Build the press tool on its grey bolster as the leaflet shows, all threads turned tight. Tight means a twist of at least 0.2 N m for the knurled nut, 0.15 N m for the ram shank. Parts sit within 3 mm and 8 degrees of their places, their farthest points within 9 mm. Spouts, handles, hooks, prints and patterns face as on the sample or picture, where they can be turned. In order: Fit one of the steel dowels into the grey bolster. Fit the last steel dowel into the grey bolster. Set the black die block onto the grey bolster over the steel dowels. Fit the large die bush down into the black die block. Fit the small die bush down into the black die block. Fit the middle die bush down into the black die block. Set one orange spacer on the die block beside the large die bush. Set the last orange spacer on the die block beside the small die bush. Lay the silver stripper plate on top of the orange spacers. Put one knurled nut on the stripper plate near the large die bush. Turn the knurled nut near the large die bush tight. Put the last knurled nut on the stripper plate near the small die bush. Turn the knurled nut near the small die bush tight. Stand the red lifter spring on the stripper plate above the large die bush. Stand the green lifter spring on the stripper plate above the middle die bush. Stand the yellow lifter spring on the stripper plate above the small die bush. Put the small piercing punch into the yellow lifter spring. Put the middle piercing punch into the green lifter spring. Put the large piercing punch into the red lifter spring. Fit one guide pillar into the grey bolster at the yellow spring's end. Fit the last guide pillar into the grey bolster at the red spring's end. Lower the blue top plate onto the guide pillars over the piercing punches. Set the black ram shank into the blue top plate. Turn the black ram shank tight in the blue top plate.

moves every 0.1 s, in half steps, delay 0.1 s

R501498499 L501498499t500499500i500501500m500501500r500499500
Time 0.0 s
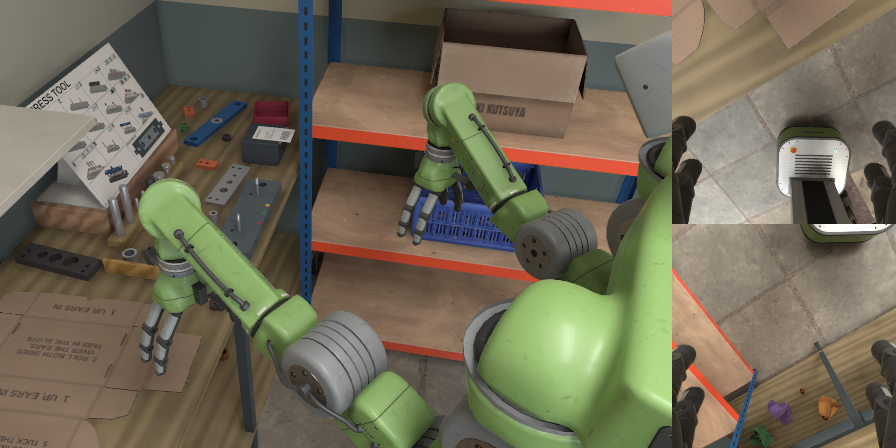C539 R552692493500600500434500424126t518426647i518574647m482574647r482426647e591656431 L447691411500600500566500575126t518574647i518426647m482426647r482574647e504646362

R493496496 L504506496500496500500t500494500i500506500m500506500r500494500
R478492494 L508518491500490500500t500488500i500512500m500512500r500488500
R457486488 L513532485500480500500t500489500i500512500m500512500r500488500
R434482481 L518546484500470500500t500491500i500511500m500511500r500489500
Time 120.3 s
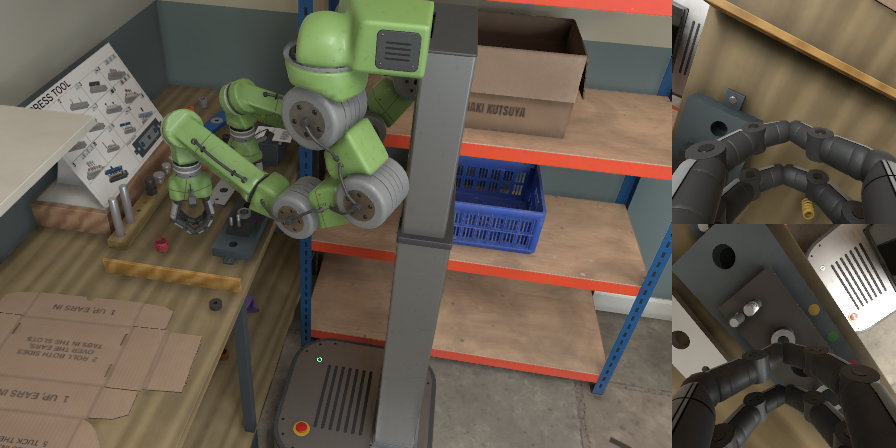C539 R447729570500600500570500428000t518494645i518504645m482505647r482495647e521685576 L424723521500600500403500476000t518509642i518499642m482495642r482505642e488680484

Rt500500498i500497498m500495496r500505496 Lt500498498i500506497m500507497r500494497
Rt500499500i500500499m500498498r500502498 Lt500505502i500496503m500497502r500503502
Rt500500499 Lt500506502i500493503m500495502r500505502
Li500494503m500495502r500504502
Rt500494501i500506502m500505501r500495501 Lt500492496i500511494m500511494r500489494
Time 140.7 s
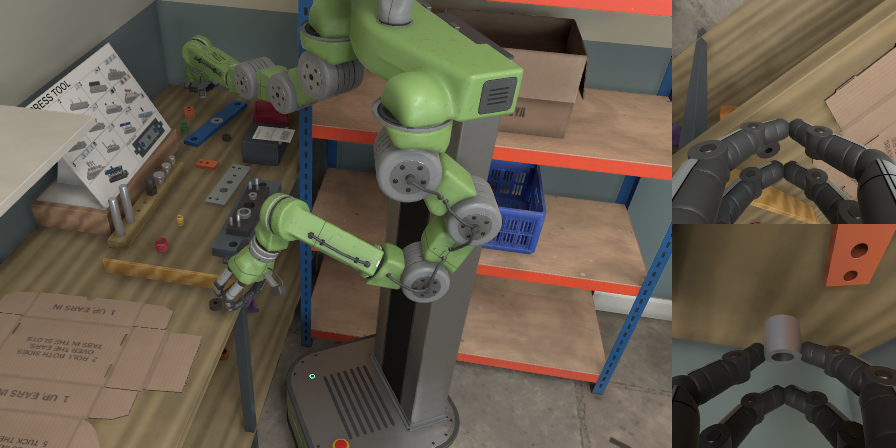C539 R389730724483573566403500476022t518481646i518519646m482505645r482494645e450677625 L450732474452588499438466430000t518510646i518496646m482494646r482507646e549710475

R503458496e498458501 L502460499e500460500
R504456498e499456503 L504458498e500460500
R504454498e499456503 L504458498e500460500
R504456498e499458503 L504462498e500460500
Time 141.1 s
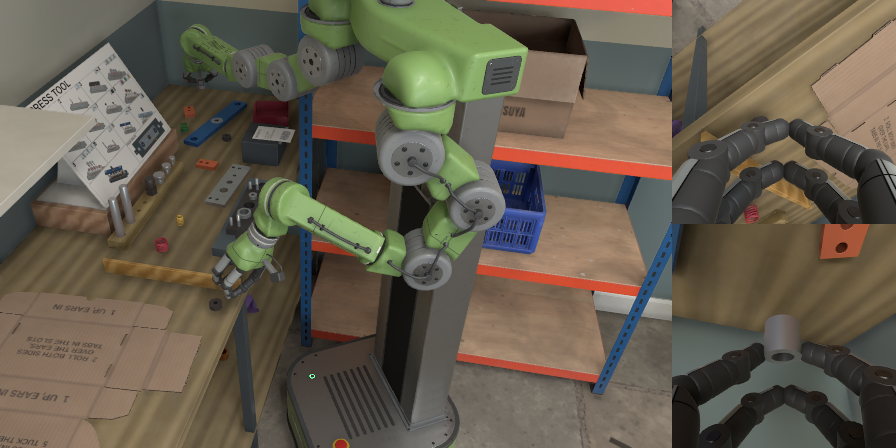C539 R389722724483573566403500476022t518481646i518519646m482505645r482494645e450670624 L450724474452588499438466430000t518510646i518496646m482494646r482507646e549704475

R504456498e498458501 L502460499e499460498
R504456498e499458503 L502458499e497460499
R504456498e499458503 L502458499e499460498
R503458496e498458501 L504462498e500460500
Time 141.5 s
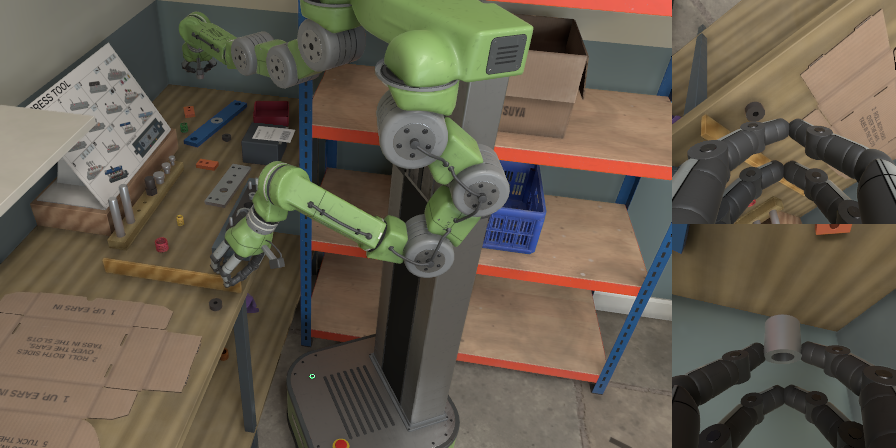C539 R389712724483573566403500476022t518481646i518519646m482505645r482494645e450659624 L450714474452588499438466430000t518510646i518496646m482494646r482507646e549693475

R503458496e498458501 L504462498r500497499e500460500
R504458498e499458503 L504460498e500460500
R504458498e499458503 L502460499e499460498
R504460498e499458503 L502464499e500462500
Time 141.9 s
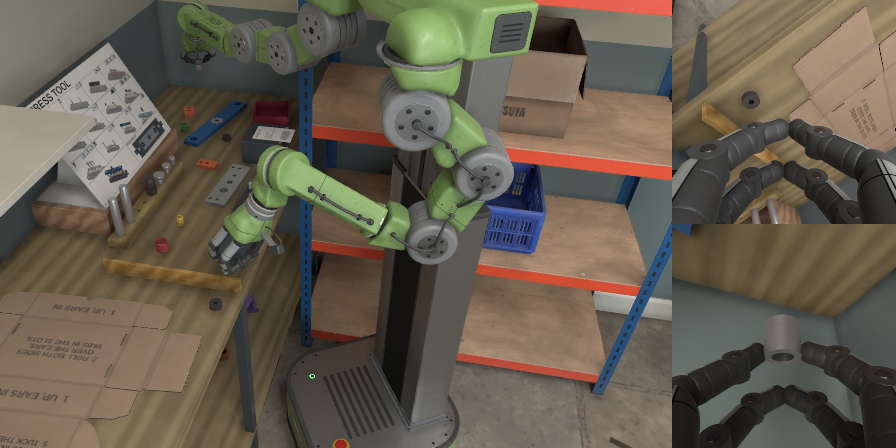C539 R389705724483573566403500476022t518481646i518519646m482505645r482494645e450653624 L450707474452588499438466430000t518510646i518496646m482494646r482507646e549686475

R504470498e497460504 L502474499r500497498e504464500
R504484498e497474504 L504486498e504478500
hold
hold
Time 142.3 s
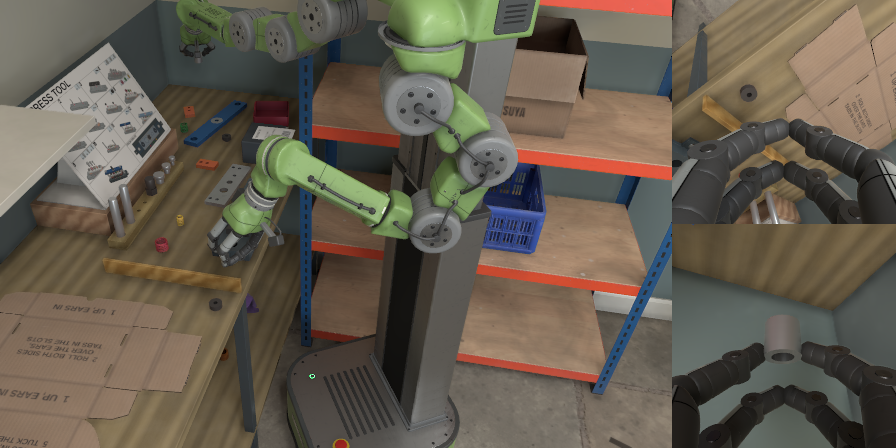C539 R389700724483573566403500476022t518481646i518519646m482505645r482494645e449646625 L450703474452588499438466430000t518510646i518496646m482494646r482507646e550679475

hold
hold
R502488490
R499480480
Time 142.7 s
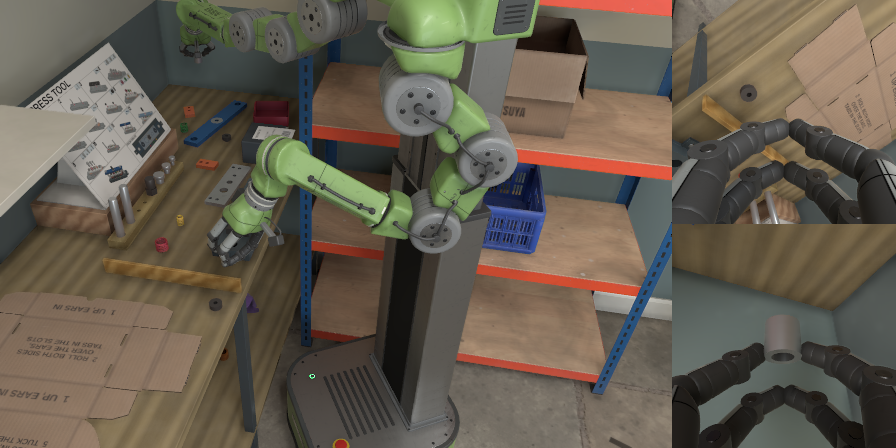C539 R388700724483573566403500476022t518481646i518519646m482505645r482494645e450646624 L450703474452588499438466430000t518510646i518496646m482494646r482507646e550679475

R492482457
R485488436
R481494413
R478494399
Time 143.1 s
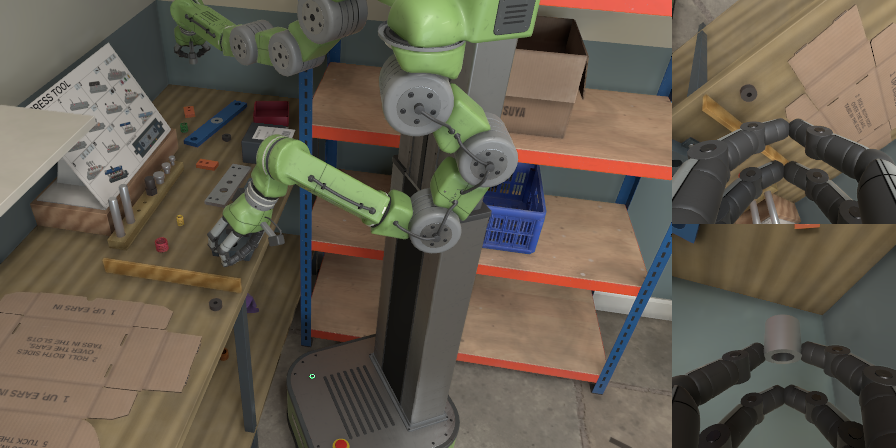C539 R385698711483573566403500475022t518481646i518519646m482505645r482494645e451654615 L450702474452588499438466430000t518510646i518496646m482494646r482507646e550679475

R479496392
R480496391 Lr500496499
R482496390
R486498388
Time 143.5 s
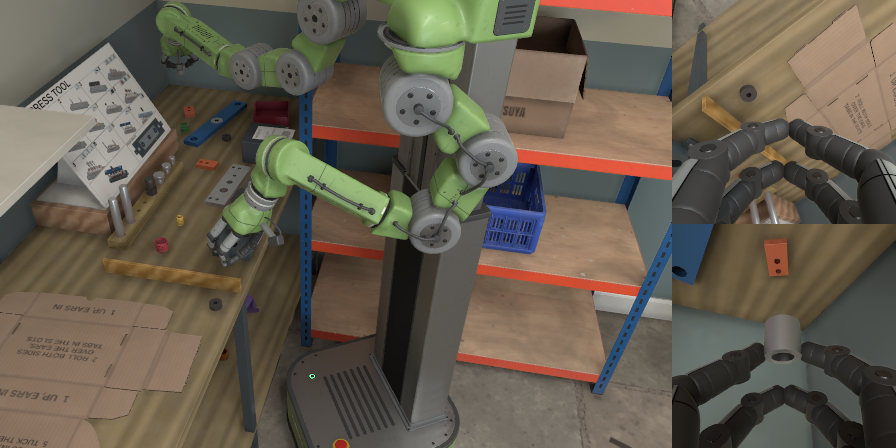C539 R380697688483573566403500475022t518481646i518519646m482505645r482494645e453663602 L450703474452588499438466430000t518510646i518496646m482494646r482507646e550679475

R488500389e509534444 Le500498500
R492502387
R496502387
R499504388
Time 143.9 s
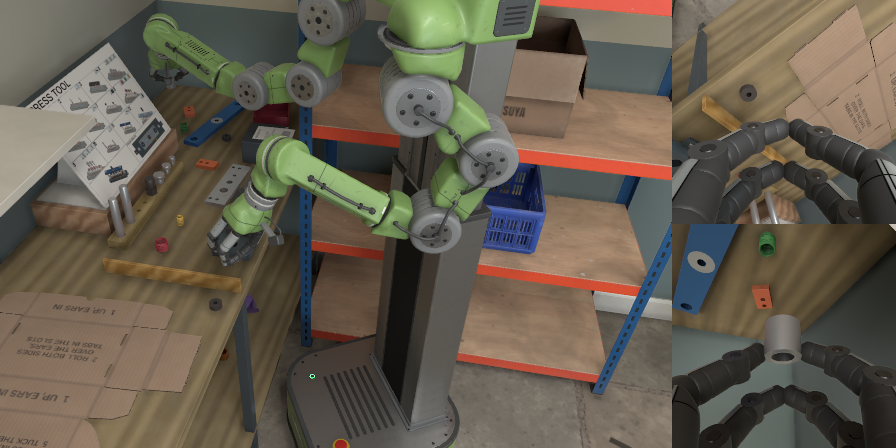C539 R378698665483573566403500475022t518481646i518519646m482505645r482494645e456670589 L450702474452588499438466430000t518510646i518496646m482494646r482507646e550679475

R504506388
R511508389
R518512390
R522514390
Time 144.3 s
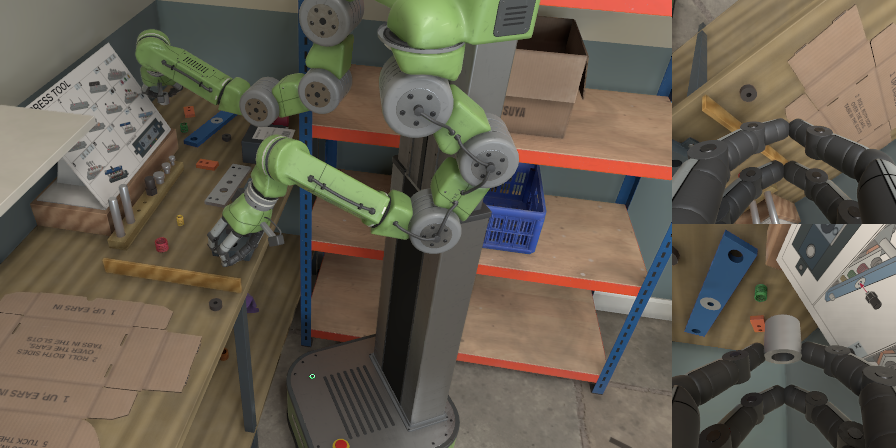C539 R379699644483573566403500475022t518481646i518519646m482505645r482494645e460674581 L450703474452588499438466430000t518510646i518496646m482494646r482507646e550679475

R526514392
R531514394
R539514395
R544516397
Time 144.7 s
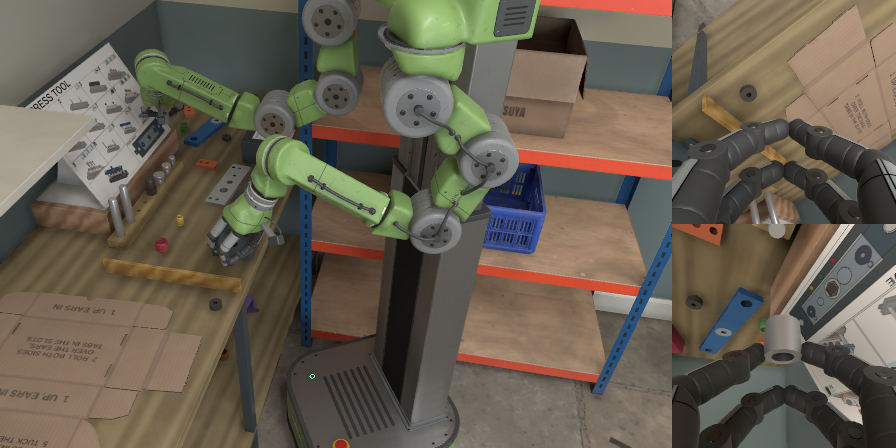C539 R385703621483573566403500475022t518481646i518519646m482505645r482494645e468677572 L450703474452588499438466430000t518510646i518496646m482494646r482507646e550679475

R550516400
R556516404
R564518409
R571518414 Lr500497499
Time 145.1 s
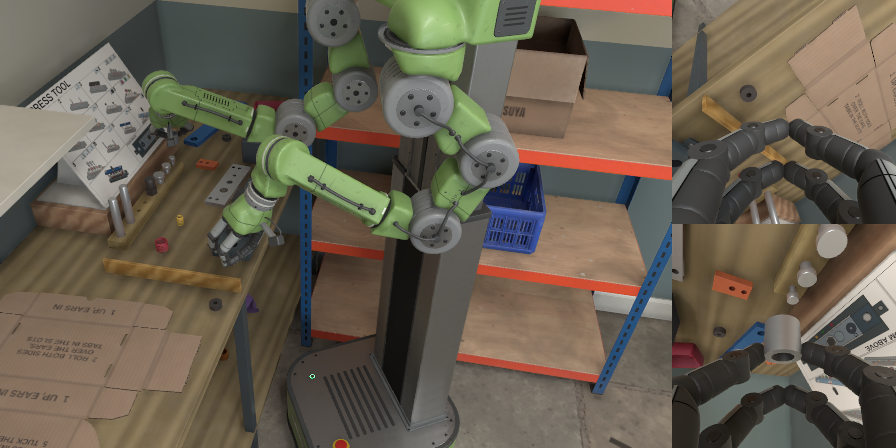C539 R396706601483573566403500475022t518481646i518519646m482505645r482494645e479680566 L450703474452588499438466430000t518510646i518496646m482494646r482507646e550679475

R575518419e558510495 Le500498500
R579518422
R584520428
R587520433
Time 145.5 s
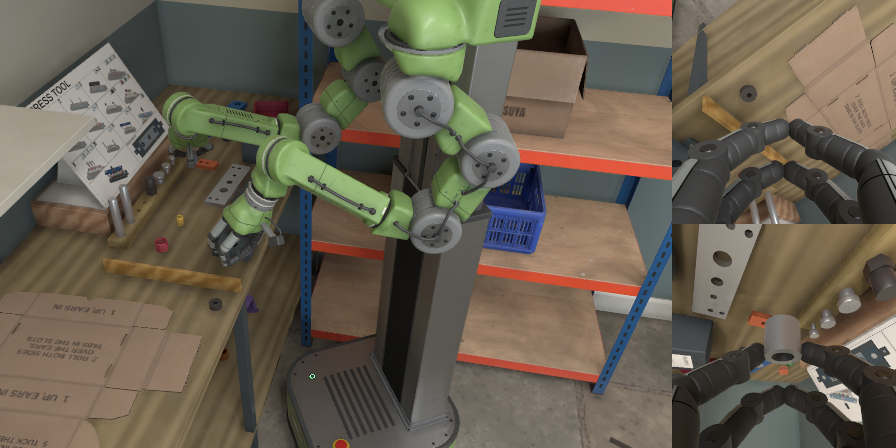C539 R414710581483573566403499475022t518481646i518519646m482505645r482494645e496681565 L450703474452588500438466430000t518510646i518496646m482494646r482507646e550679475

R593520439
R597520448
R603522459
R601526469
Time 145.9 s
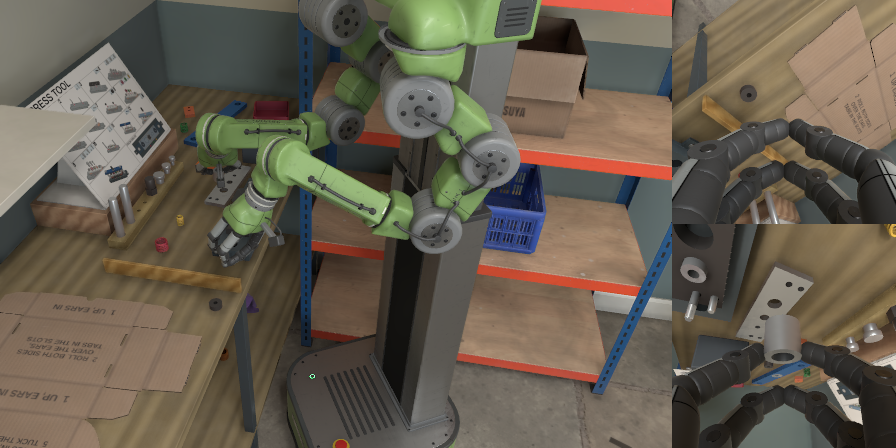C539 R434714570482573566403499475022t518481646i518519646m482505645r482494645e508677573 L450702474452588500438466430000t518510646i518496646m482494646r482507646e550679475

R584538480
R563552486
R534552492
R512544496
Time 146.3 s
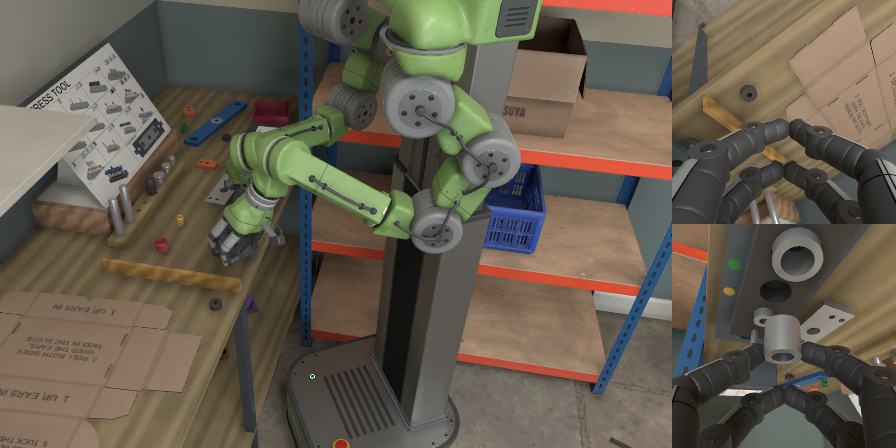C539 R448723567483573567403500475022t518481646i518519646m482505645r482494645e512674580 L450702474452588499438466430000t518510646i518496646m482494646r482507646e550679475

R502524499
R502508499497500499500
hold
hold
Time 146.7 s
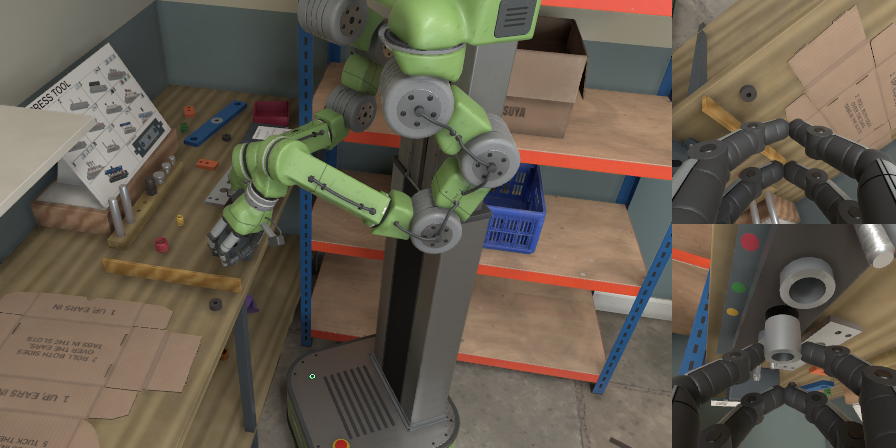C539 R448727566483573566403500475022t518481646i518519646m482505645r482494645e512675580 L450702474452588500438466430000t518510646i518496646m482494646r482507646e550679475

hold
Lr500496499
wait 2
Lr500496498
Li500504499r500497498
R501502502
R499502503
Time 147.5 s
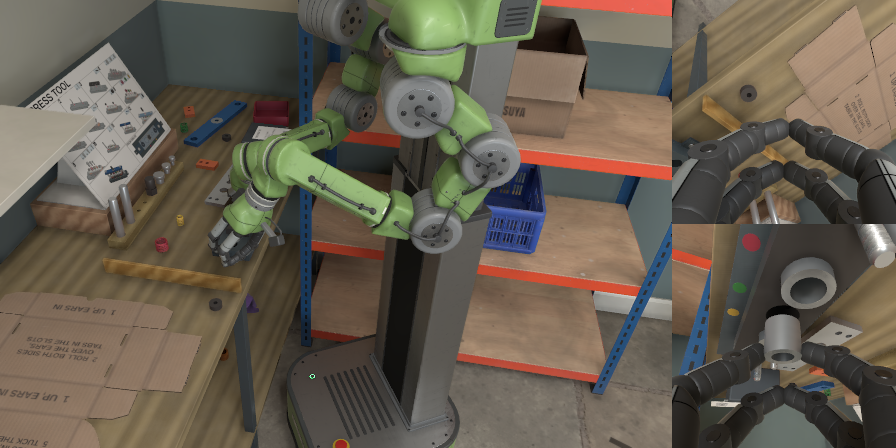C539 R448727567483573566403500475022t518481646i518519646m482505645r482494645e512675580 L450702474452588500438466430000t518510646i518497646m482494646r482507646e550679475

hold
hold
hold
R500504500t500517493i500477491m500479489r500521489
R501508502502500499500t500519492i500475489m500477487r500523487
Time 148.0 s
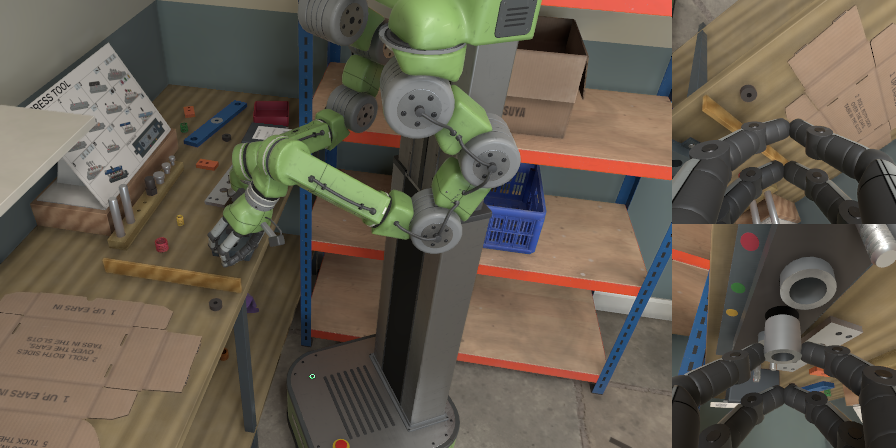C539 R448728567483573566403500475022t518481646i518519646m482505645r482495645e512676580 L450702474452588500438466430000t518510646i518497646m482494646r482507646e550679475

R501508502
R500506500
R502506499
R502506499
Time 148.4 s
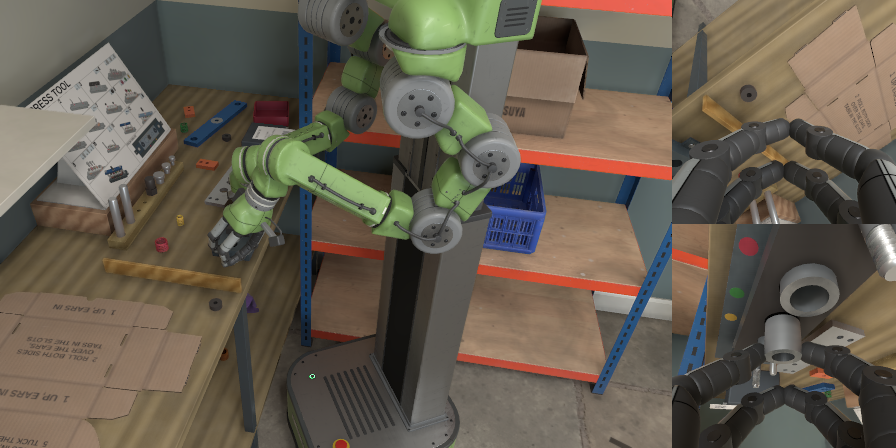C539 R448729567484573566403501475021t518481646i518519646m482505645r482495645e512676579 L450702474452588499438466430000t518510646i518497646m482494646r482507646e550679475

R502506499
R500506500
hold
hold
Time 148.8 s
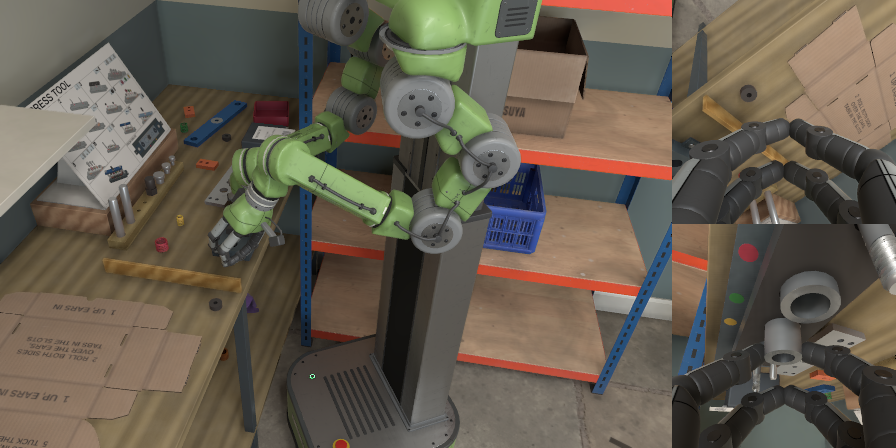C539 R448730567484573566403500475021t518481646i518519646m482505645r482495645e512677579 L450702474452588500438466430000t518510646i518497646m482494646r482507646e550679475

Lr500496498
hold
Rt500521490i500470486m500473483r500527484
Rt500524489i500467484m500470481r500530481 Lr500497499
R501504502t500524488i500466483m500469480r500530480
Rr500530480
hold
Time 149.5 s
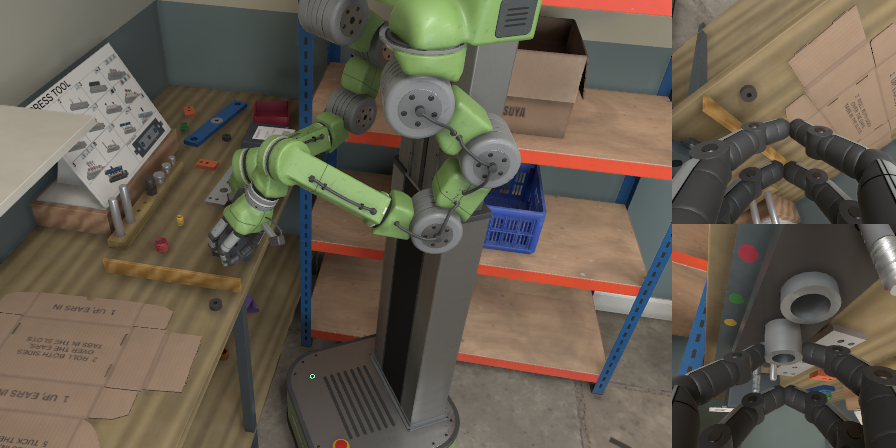C539 R448730567484573566403500475021t518482646i518519646m482505645r482495645e512677579 L450702474452588500438466430000t518510646i518497646m482494646r482507646e550679475

hold
R500500500t501518492i500473488m500476486r500524486
R500498500t501514495i500478492m500481490r500519491
Rt500512496i500483494m500485493r500515493 Lr500496498
R502498499t500510497i500485495m500488494r500512494
Rt500509497i500488496m500490495r500510495
Rt500508498i500489497m500491496r500509496 Lr500496499
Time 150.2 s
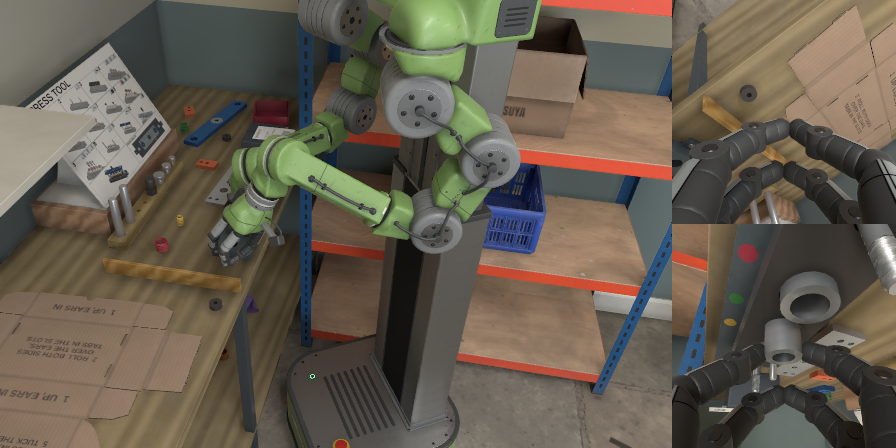C539 R448730567484573566403501475022t518481646i518519647m482505646r482495646e512677579 L450702474452588499438466430000t518510646i518497646m482494646r482507646e550679475

Rt500498499i500501499r500508496 Lr500497499
Rm500491496
Rt500498499i500501499
Rt500497500i500502500
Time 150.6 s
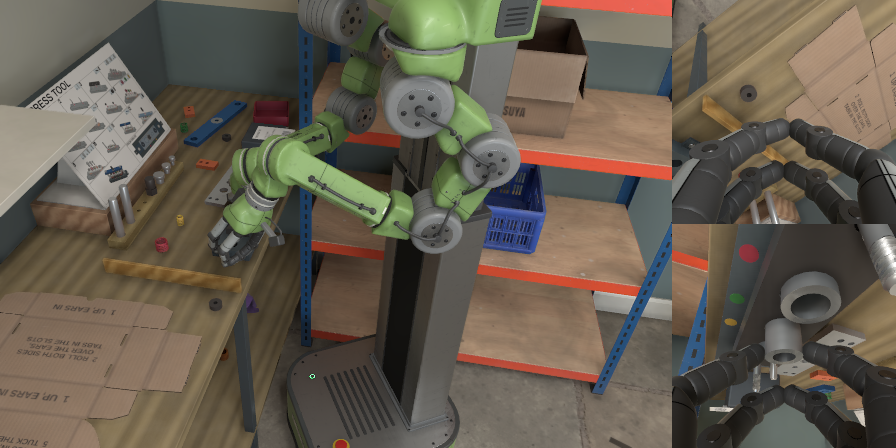C539 R448730567484573566403500475027t518479645i518522646m482506646r482494646e512677579 L450702474452588500438466430000t518510646i518497646m482494646r482507646e550679475

Rt500496500i500503500
R501500502
Rt500497501i500503500 Lr500496498
hold
Ri500502500
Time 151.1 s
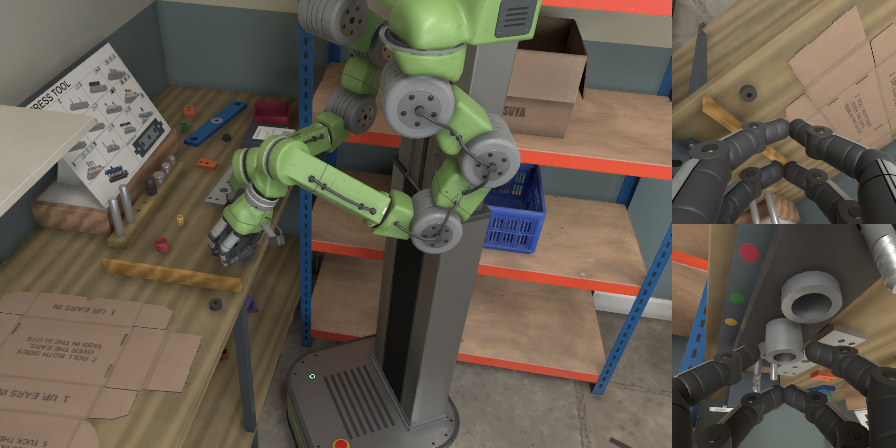C539 R448730567484573566403501475034t518474646i518525646m482506646r482494646e512677580 L450702474452588500438466430000t518510646i518497646m482494646r482507646e550679475

Lr500497499
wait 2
R500490500
R500482500
R500480500
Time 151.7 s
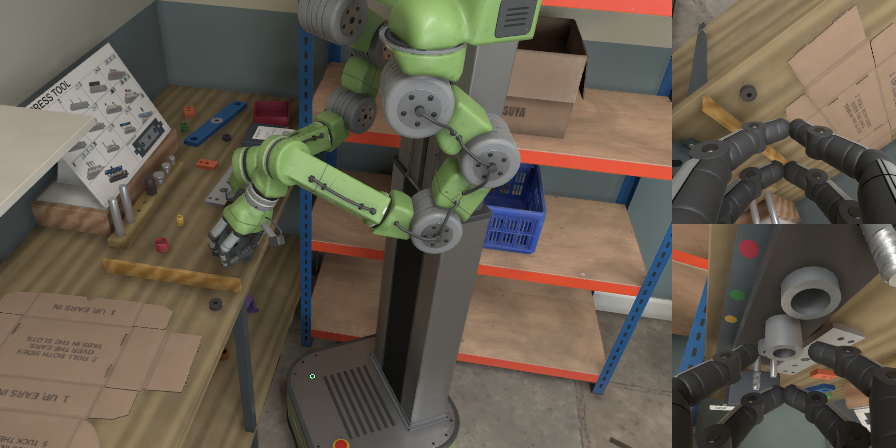C539 R448728567483573566403500475036t518474647i518526646m482506646r482494646e512676580 L450702474452588500438466430000t518510646i518497646m482494646r482507646e550679475

R502480499
hold
R500496500
Lr500496498
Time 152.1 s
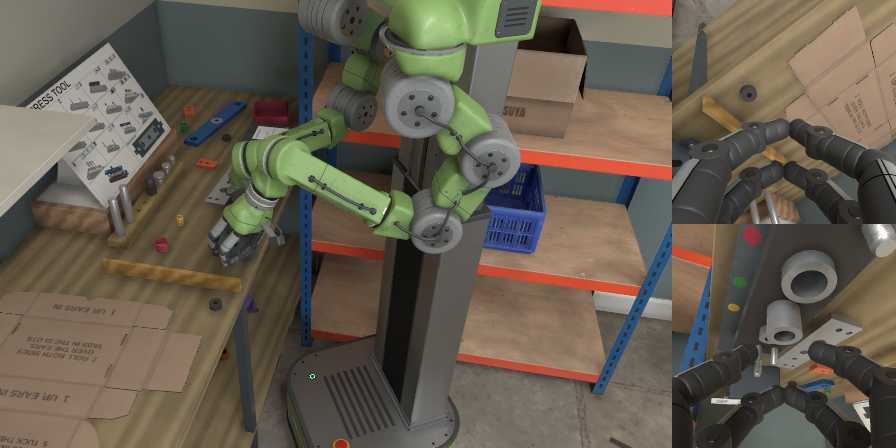C539 R448726567484573566403500475036t518474647i518526646m482506646r482494646e512675580 L450702474452588500438466430000t518510646i518497646m482494646r482507646e550679475

hold
Rt500503500i500498500m500499501r500501501
R500500500497500499500t500505500i500495500 Lr500496499
R501500502493500499500t500505500 Lr500497499
R501500502489500497500t500505500i500495500
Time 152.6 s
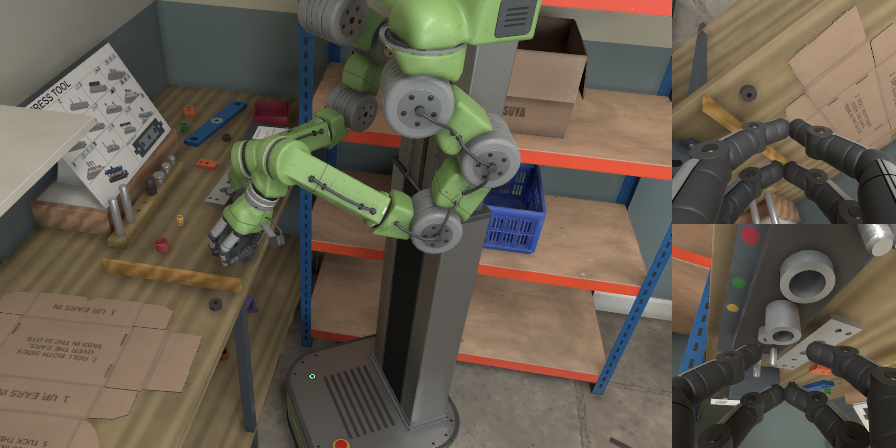C539 R448726567484575565403500475028t518478647i518523646m482507647r482493647e513675580 L450702474452588500438466430000t518510646i518497646m482494646r482507646e550679475

R501500502485500497500t500505500i500495500m500497499r500503499
R499502503482500496500t500505500i500495500
R500502504479500495500t500505500i500495500
R500502504478500496500t500505500i500495500
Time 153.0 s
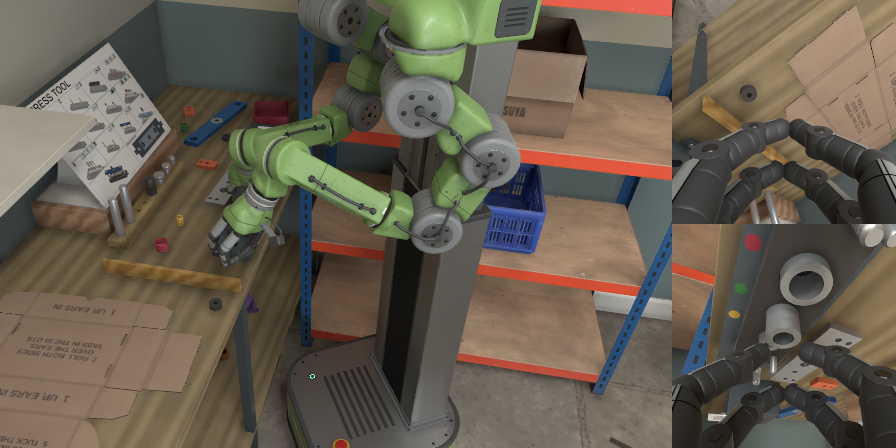C539 R448726567486582556403501475018t518483647i518518646m482507647r482493647e516675580 L450702474452588500438466430000t518510646i518497646m482494646r482507646e550679475

R500502504478500496500t500505500i500495500
R499502503479500495500t500505500i500495500
R499502503482500496500t500505500i500495500
R499502503487500497500t500505500i500495500
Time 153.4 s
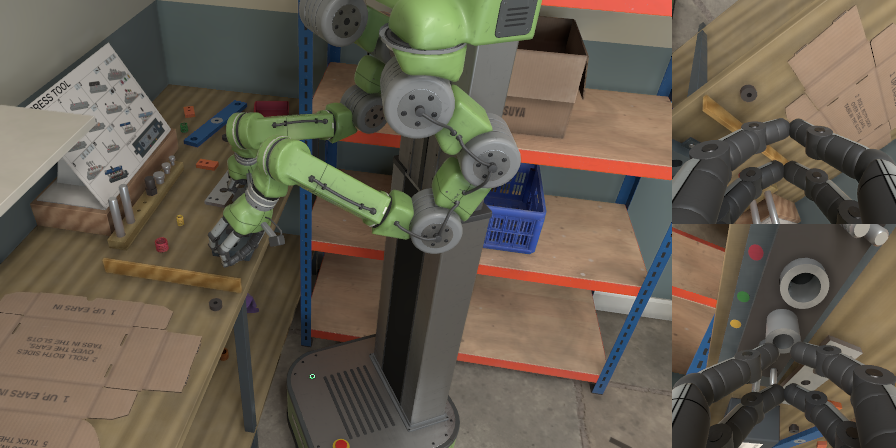C539 R447727568490590542403500476006t518490647i518512647m482507647r482493647e520675579 L450702474452588500438466430000t518510646i518497646m482494646r482507646e550679475

R499500503493500499500t500505500i500495500
R500504500t500504500i500495500
R500508500t500501500i500499500
R500506500t500509496i500487494m500484493r500516493
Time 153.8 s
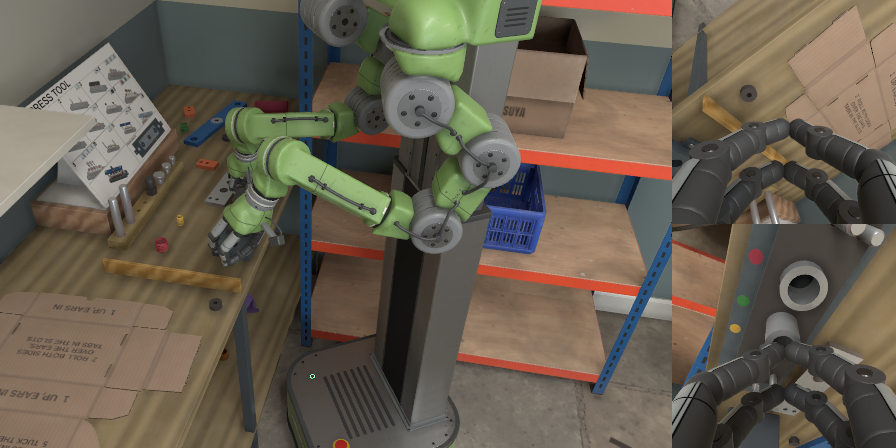C539 R447728568490592538403500475000t518494647i518507647m482507647r482493647e522675578 L450702474452588500438466430000t518510646i518497646m482494646r482507646e550679475

Rt500512494i500483491m500480490r500520490
Rt500523485i500467478m500465476r500535476
Rt500528481i500461471m500459468r500541468
Rt500531477i500457465m500455461r500545462
R502502499
hold
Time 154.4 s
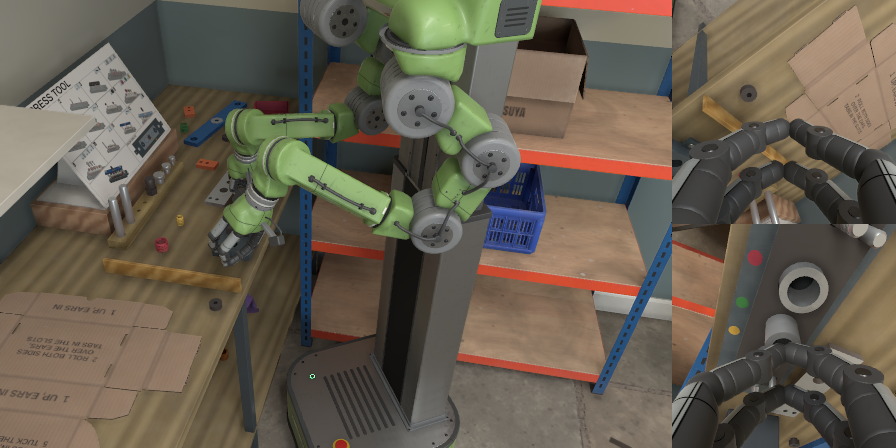C539 R447729568490592538403500475000t518497645i518506646m482505647r482496646e522675578 L450702474452588499438466430000t518510646i518497646m482494646r482507646e550679475

R501506502e499512498 Le500498500
R502512504499500498500e501518497 Le500496500
R503514505t500527480i500460469m500458465r500541466
R503516505t501529478i500458465m500456461r500544462
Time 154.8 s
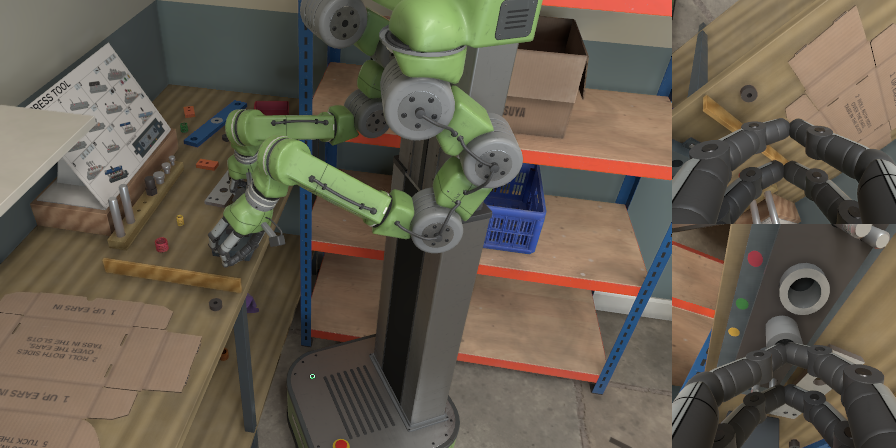C539 R447730568490592537403500476000t518498645i518506646m482505647r482496646e522678578 L450702474452588500438466430000t518510646i518497646m482494646r482507646e550678475

R503516505t501529479i500457465m500455462
L498500501
hold
hold
R505514504504500498500
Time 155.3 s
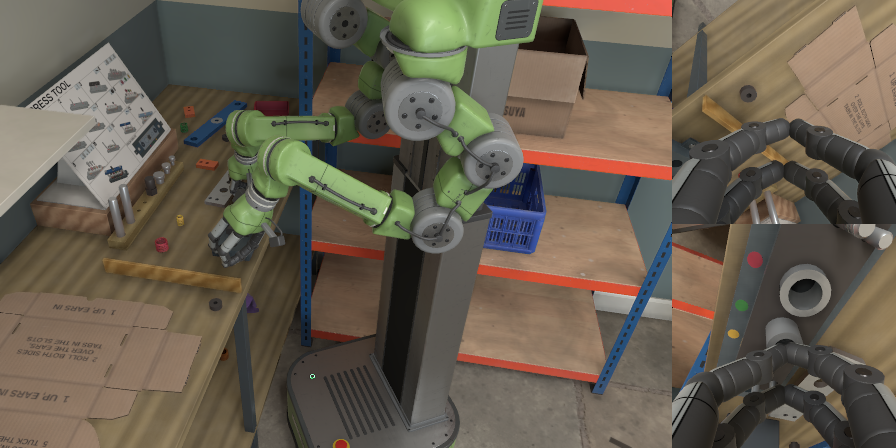C539 R447730568490592537403500475000t518498644i518506645m482505646r482496646e523678578 L450702473452588500438466430000t518510646i518497646m482494646r482507646e550678475

R505518506
hold
hold
hold
